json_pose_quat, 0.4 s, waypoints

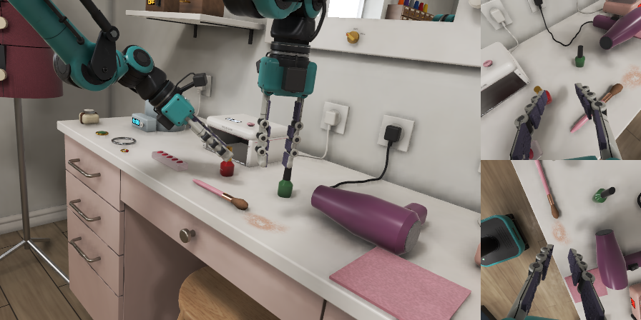R 761 -49 137, 0 0 -100, 85 -53 1, 33. L 825 161 83, 67 -38 -64, -50 -87 0, 60. Camera 266 -445 319, 68 66 -30, 72 -69 11
{"right": {"position": [0.761, -0.049, 0.137], "rotation": [0.003, 0.876, 0.483, 0.001], "gripper": 0.033}, "left": {"position": [0.825, 0.161, 0.083], "rotation": [0.110, 0.875, -0.235, 0.410], "gripper": 0.060}}

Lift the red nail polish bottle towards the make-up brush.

{"right": {"position": [0.741, -0.002, 0.151], "rotation": [0.002, 0.875, 0.484, 0.001]}, "left": {"position": [0.821, 0.208, 0.066], "rotation": [0.064, 0.896, -0.143, 0.415]}}
